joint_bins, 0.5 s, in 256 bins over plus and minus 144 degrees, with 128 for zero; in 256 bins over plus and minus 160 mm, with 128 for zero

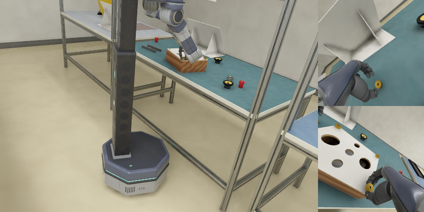R joints -22 42 -68 88 2 -102 85, 349 155 935, 0 0 -100, 100 3 0, 18, tips 14 30 124, 25 62 126, 6 63 125, -10 43 56, -22 41 51. L joints 69 71 -103 47 79 -31 9, 543 595 876, 0 0 -100, -91 -42 0, 38, tips 15 -20 125, 24 -73 126, 6 -73 125, -10 -40 66, -21 -39 59. Torso joints 669. Base. Camera -398 -1528 1502, 30 83 -48, 95 -28 10

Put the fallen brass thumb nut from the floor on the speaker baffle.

125 129 129 125 128 125 134 6 128 128 128 128 128 128 128 128 128 128 128 128 128 128 128 128 128 128 128 128 128 128 102 128 128 128 128 128 128 128 128 128 128 128 128 128 128 128 129 128 128 128
